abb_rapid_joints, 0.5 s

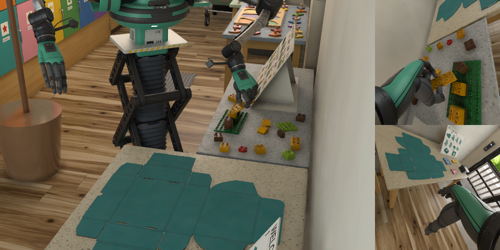R joints 16 139 -53 129 -24 5 141, 329 -461 241, 0 0 -100, 100 0 0, 96, tips 15 -12 123, 21 106 124, 4 106 125, -13 107 122, -28 104 102. L joints 60 63 -92 123 18 -64 72, 423 205 77, 3 15 -99, -100 10 -2, 16, tips 17 -25 107, 18 -67 108, 6 -45 63, -10 -43 56, -22 -42 51. Torso joints 310. Base. Camera 1891 -763 843, -81 40 -44, 44 90 2
T_ROB_R: MoveAbsJ [15.9,138.5,-52.7,128.6,-24.0,4.8,141.0], vmax, fine, tool0;
T_ROB_R: g_MoveTo 96.0;
T_ROB_R: Set_thumb [14.9,-12.0,123.1];
T_ROB_R: Set_index [21.1,105.6,124.2];
T_ROB_R: Set_middle [3.9,106.3,125.3];
T_ROB_R: Set_ring [-12.6,106.7,121.6];
T_ROB_R: Set_little [-28.2,104.4,102.2];
T_ROB_L: MoveAbsJ [60.4,63.2,-92.1,122.7,18.3,-64.0,72.1], vmax, fine, tool0;
T_ROB_L: g_MoveTo 15.7;
T_ROB_L: Set_thumb [17.3,-25.0,107.0];
T_ROB_L: Set_index [17.8,-66.8,108.0];
T_ROB_L: Set_middle [6.0,-44.7,63.0];
T_ROB_L: Set_ring [-9.8,-42.6,56.2];
T_ROB_L: Set_little [-21.8,-41.6,51.2];
Set_torso [310.3];
Set_base [0.0,0.0,0.0];

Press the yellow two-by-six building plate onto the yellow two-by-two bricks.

T_ROB_R: MoveAbsJ [15.6,138.3,-52.7,128.5,-24.1,4.5,140.9], vmax, fine, tool0;
T_ROB_L: MoveAbsJ [53.7,52.4,-86.3,123.6,20.5,-99.9,104.6], vmax, fine, tool0;
T_ROB_L: g_MoveTo 0.6;
T_ROB_L: Set_thumb [17.3,-33.8,103.1];
T_ROB_L: Set_index [19.2,-56.8,103.8];
T_ROB_L: Set_middle [6.0,-44.7,62.9];
T_ROB_L: Set_ring [-9.9,-42.3,56.1];
T_ROB_L: Set_little [-21.5,-41.6,51.2];
Set_torso [311.9];
Set_base [0.0,0.1,0.0];
